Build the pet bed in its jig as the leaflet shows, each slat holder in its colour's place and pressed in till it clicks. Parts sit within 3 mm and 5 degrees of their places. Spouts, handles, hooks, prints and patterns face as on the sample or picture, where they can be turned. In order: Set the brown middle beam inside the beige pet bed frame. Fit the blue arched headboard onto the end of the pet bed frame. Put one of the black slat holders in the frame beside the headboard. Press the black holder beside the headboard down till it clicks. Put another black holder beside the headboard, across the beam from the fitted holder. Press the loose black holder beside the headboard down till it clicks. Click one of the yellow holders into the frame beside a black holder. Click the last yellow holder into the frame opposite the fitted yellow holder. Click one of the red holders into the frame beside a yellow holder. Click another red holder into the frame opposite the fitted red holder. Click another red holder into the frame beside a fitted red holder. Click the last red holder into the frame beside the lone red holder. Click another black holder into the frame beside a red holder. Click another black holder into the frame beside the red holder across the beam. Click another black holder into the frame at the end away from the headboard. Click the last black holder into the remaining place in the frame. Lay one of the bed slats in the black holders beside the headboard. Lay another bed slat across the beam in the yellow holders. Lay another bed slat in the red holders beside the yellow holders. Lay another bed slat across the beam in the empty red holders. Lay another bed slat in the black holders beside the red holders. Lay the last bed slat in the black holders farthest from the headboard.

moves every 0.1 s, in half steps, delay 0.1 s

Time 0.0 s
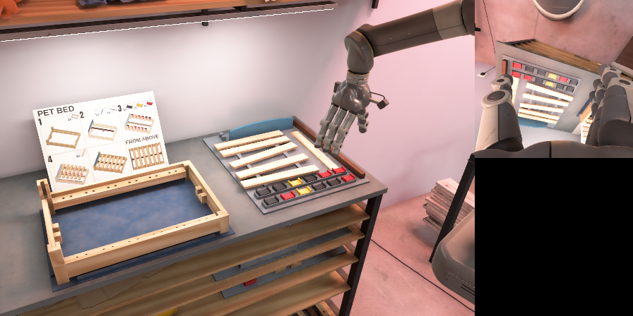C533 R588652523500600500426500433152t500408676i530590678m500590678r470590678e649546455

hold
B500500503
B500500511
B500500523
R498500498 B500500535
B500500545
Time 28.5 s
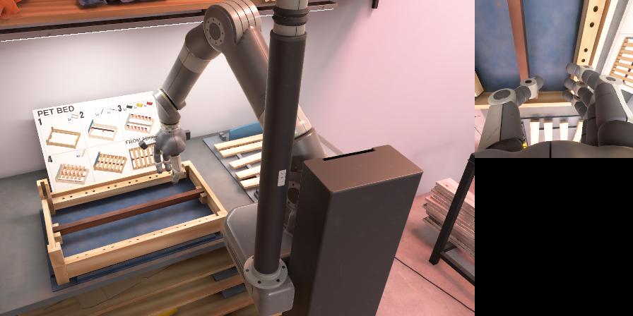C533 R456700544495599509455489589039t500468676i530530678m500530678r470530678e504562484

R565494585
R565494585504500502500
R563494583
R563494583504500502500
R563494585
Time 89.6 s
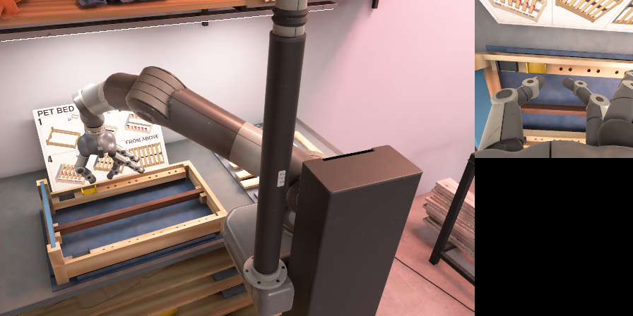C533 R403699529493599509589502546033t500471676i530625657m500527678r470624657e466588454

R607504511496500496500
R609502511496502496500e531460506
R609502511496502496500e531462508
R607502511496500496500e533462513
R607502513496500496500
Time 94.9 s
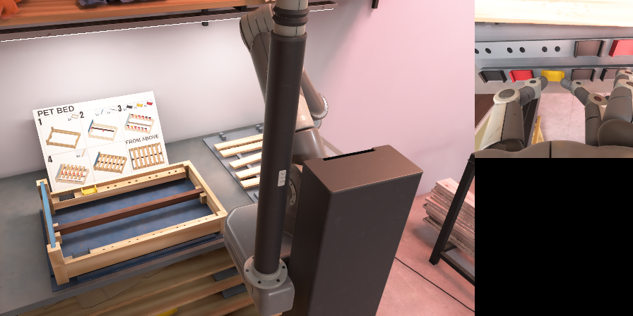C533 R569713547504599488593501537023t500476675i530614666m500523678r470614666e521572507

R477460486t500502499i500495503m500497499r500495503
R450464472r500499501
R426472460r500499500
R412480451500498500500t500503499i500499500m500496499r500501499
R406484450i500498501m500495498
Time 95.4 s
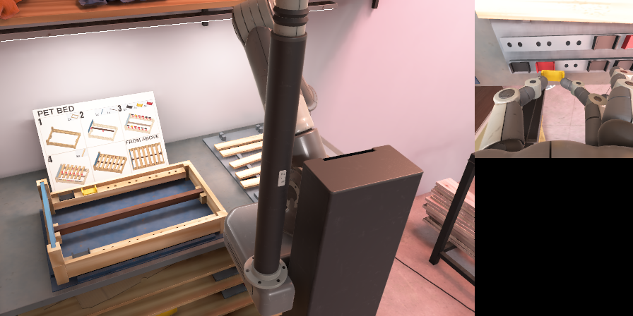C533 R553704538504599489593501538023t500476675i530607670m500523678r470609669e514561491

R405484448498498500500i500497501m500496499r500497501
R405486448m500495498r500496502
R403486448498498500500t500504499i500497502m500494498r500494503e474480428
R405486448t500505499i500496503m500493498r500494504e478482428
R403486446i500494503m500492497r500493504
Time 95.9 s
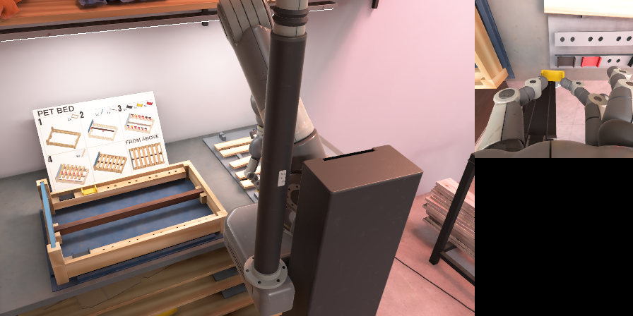C533 R526699523505599489592500539023t500476676i530603672m500523678r470603672e507555470

R405488448500498502500i500494503r500493503
R405490448i500495502r500495502
R403490448498498500500r500497502
R403492446498498500500
R403494448498498502500
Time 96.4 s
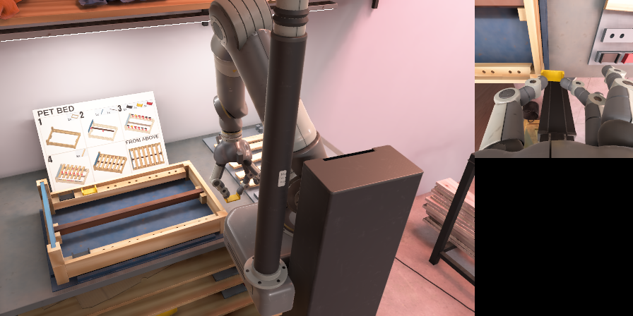C533 R499697508505599489591500541023t500476676i530596675m500522677r470596676e505552453

R405496448t500506498i500499501r500498500
R403496448500498502500
R403498448e476510458
R403498448498498502500e473514460
R403498448
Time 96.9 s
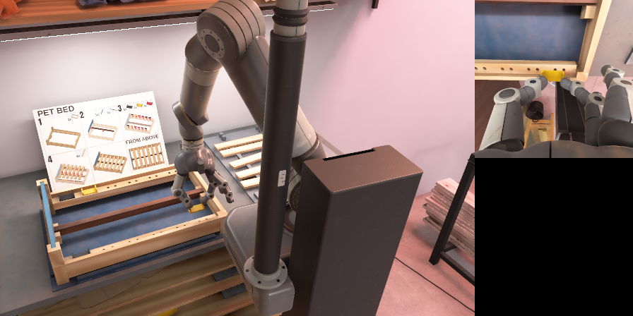C533 R473696493505599489591500542023t500476676i530595676m500522677r470594676e499554441

R405496448
R405496446500498502500
R403496446
R403496448
R403498448498498502500
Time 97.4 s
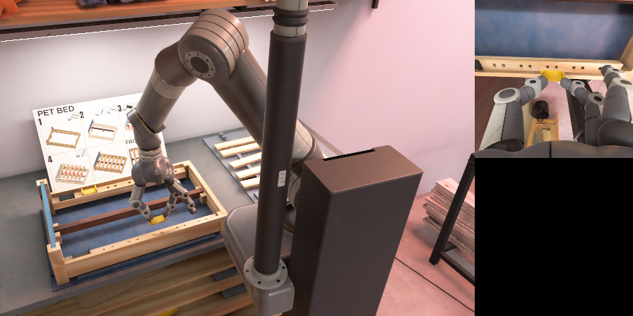C533 R446695478505599489590500543023t500476676i530595676m500522677r470594676e492560431

R405498448
R408498449500498502500
R418504457500498502500e466534473
R433510461
R456518478
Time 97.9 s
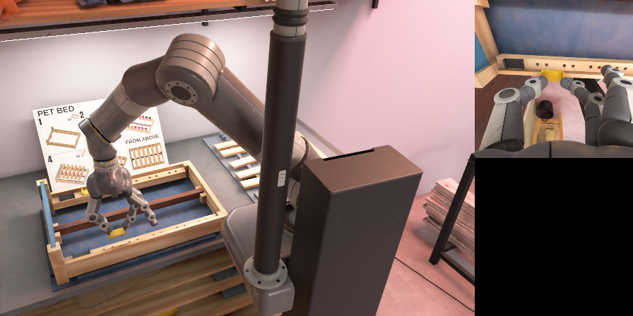C533 R422696465505599489590501545023t500476676i530595676m500522677r470594676e483569424

R479524492t500505498m500494498r500501500
R494516498t500506498m500493498
R500504500t500504499i500501499m500495499r500502500
Rt500502499i500506497m500498499r500506497
Ri500510495r500509495
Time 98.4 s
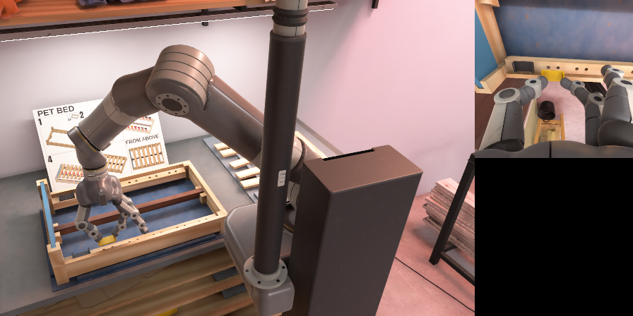C533 R419699463504599489590501545023t500476676i530596676m500523678r470597676e480572423

Ri500510495r500510495
Ri500508495r500508496
R500506502t500504499i500503498m500493499r500503498
R498516502t500505499i500496502m500492498r500497502
R498522502i500492504r500494503
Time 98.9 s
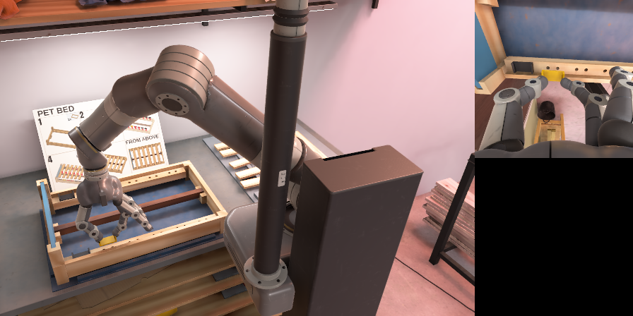C533 R419701464504599489590502545023t500476676i530606670m500523678r470607670e479572423

R498520502t500505498i500492505r500493504
R500516500i500493503r500494503
R500512500i500495502r500494503
R500514500r500495502
R500518500
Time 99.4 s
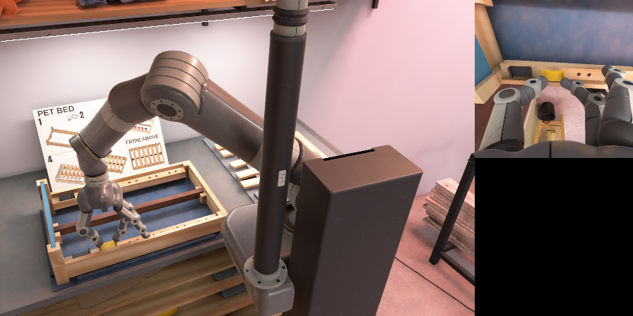C533 R419705464504599489589502545023t500476675i530596675m500523678r470597675e477575424

R502522500t500506498i500499501m500491497r500498501
R502526500t500507498m500489497
R502526500t500509497m500487496
Rt500510497m500485496
Rt500511496m500483494r500499500
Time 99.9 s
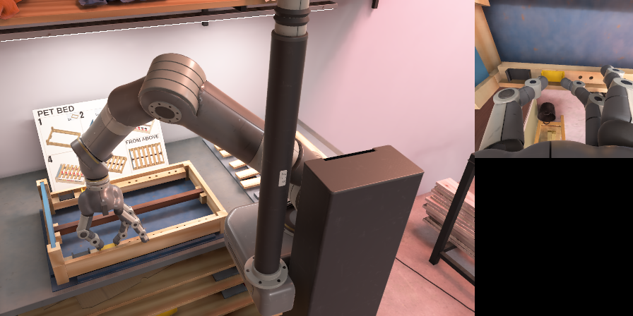C533 R419707464503599489590502545024t500476675i530595676m500523677r470596676e476576424

Rt500512496m500481493
hold
R502510498t500511497i500503499m500483495r500502499
R502502500t500504499i500514492m500491498r500506497
R502488500t500497500i500517491m500501500r500523487
R502470500t500495501i500520487m500504501r500522486
R508460505t500494501i500516489m500505501r500516489
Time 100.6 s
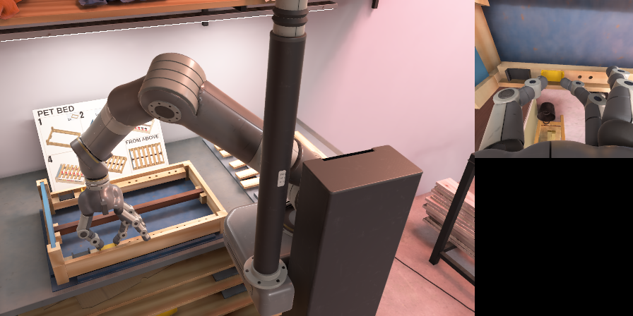C533 R419706464504599489590502545024t500475675i530610669m500522677r470611668e478574424

R519468512502498500500t500496501i500511491r500511491
R538480525i500507494r500507494
R562490541502500500500
R579494554504500502500
R587498557504500502500e532470519
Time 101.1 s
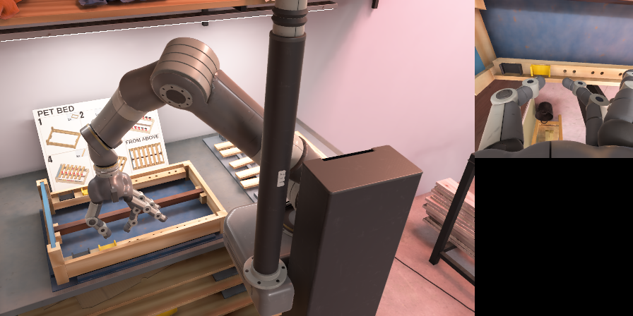C533 R427699469504599490589501545033t500471676i530624658m500527678r470624657e483568426

R591502555504500502500e530472520
R591502555504500502500
R591502557506500502500
R591502557
R593502555504502500500
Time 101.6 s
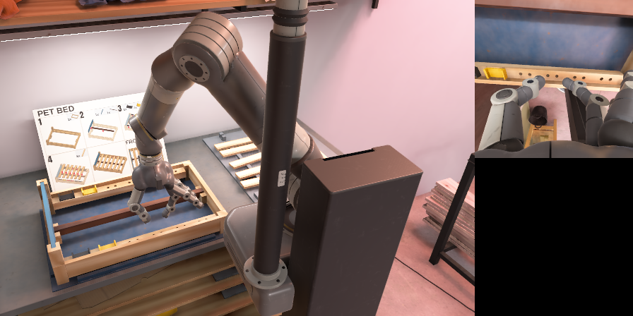C533 R454700487500600495589502546033t500471676i530624657m500527678r470625657e494558436

R593502553506502500500
R592502551506500502500
R593502553506500502500
R593502553
R594502550504500500500
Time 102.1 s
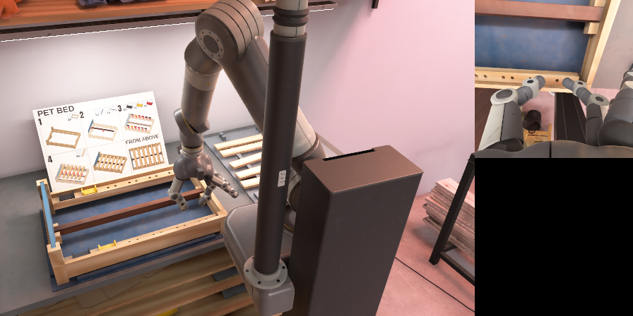C533 R480700502499600499589502545033t500471676i530624657m500527678r470625657e503552447

R594502550506500502500
R594502550
R594502548504500500500
R594504548506500500500
R596504548506502502500e526500542
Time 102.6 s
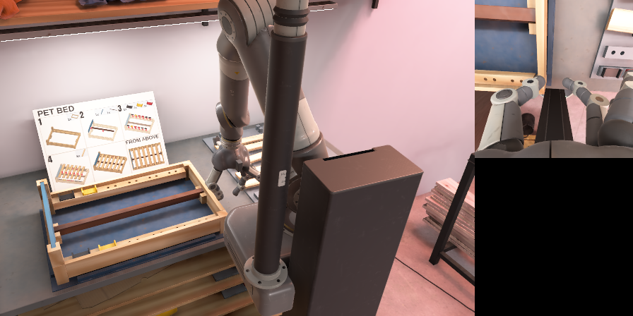C533 R506701516497600503589502545033t500471676i530624657m500527678r470625657e512550460

R596504546506502502500e526502544
R596504546
R596504544504500500500
R596506544506500502500
R598506544506500502500
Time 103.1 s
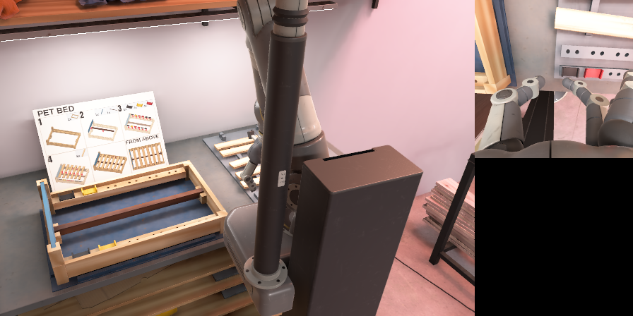C533 R530702528495600506589501545033t500471676i530624657m500527678r470625657e519550471

R592508541
R577514534504500500500
R554520524
R529524512
R512520505502502500500
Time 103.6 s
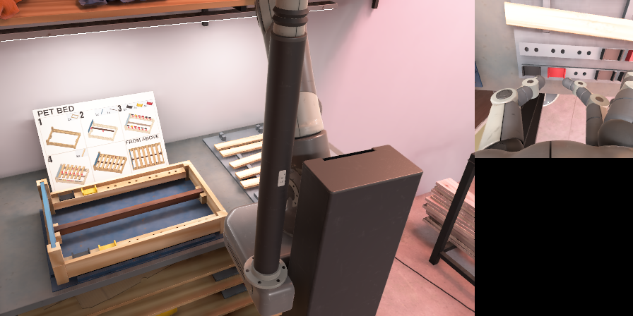C533 R553706539494599510589501545033t500471676i530624657m500527678r470625657e528555487

R502510502
hold
hold
hold
R498524500
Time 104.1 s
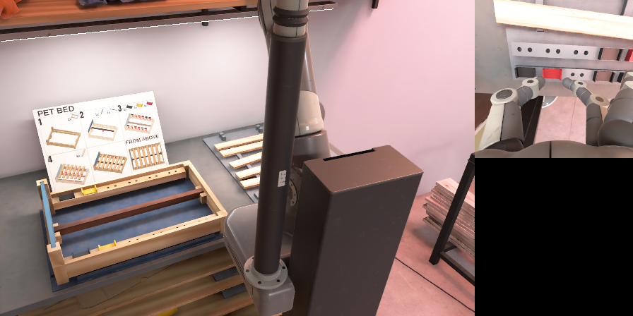C533 R554708539494599511590501545033t500471676i530624657m500527678r470625657e529555488

R498546500500498500500
R500540502
R500524500
R500510498
hold
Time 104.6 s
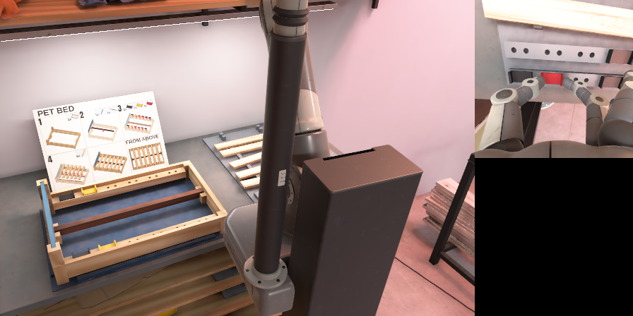C533 R554716539494599511589501545032t500472676i530624657m500527678r470625657e531559496

hold
Rt500504500m500496500
Rm500495500
Rt500505500m500495500
Rm500500499
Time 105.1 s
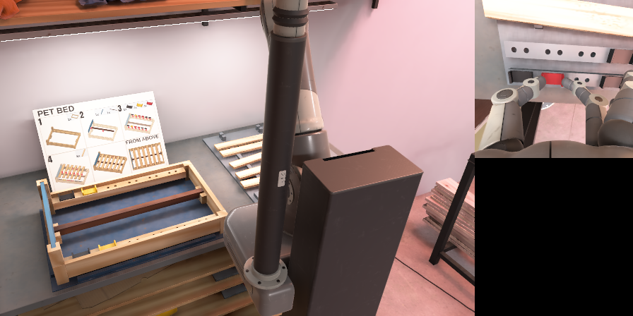C533 R554716539493599511589501545029t500473676i530624657m500525678r470625657e531559496

Rt500505500m500500499
Rt500505500
Rt500501499m500497499
Rt500504498i500497502m500493498r500497503
Ri500493506m500491498r500493506
R502500500t500505499i500492506r500493506
R500494500t500504499i500492506m500493498r500492506
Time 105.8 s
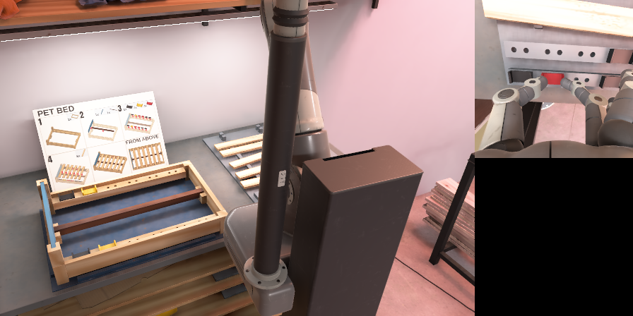C533 R554716539493599511589501545024t500476675i530618662m500523677r470619662e531559496

R500484500t500505499i500492506m500493498r500492506
R498474500i500492505r500492506
R490464499i500492505r500492505
R476460500i500492505r500492505
R450464498i500492505r500492505
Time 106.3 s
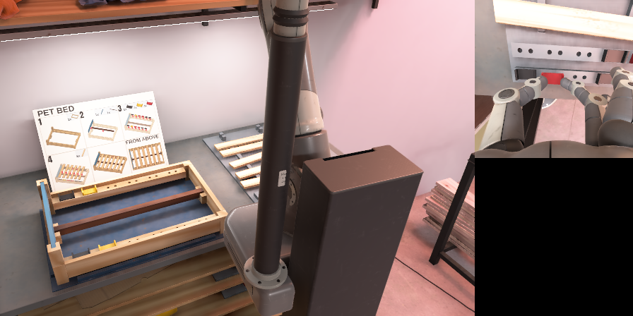C533 R551708539494599511589501545023t500476675i530606670m500523677r470607670e528555488

R424470498i500492505r500492505e454488452
R405476498i500492504r500493504
R397482496
R397484496
R398484498i500498501
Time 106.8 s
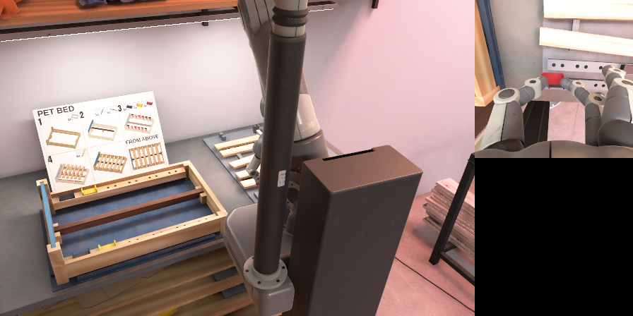C533 R526702538494599511589500545023t500476675i530596676m500523677r470598675e516553474

R395484497
R395486497
R395486497
R396488498
R395490497
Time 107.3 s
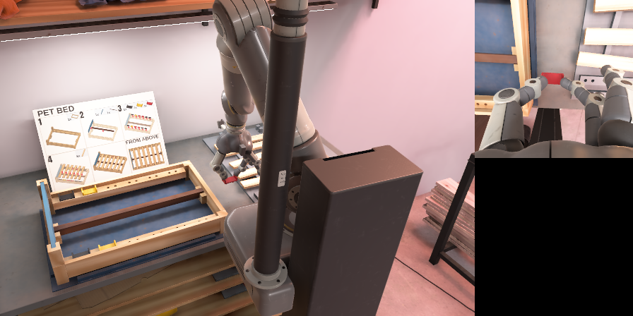C533 R497698537494599511589500545023t500476675i530595676m500523677r470598675e504555464

R397492496
R395494497
R395496497e450526476
R395496497e450530478
R395496497e454530482
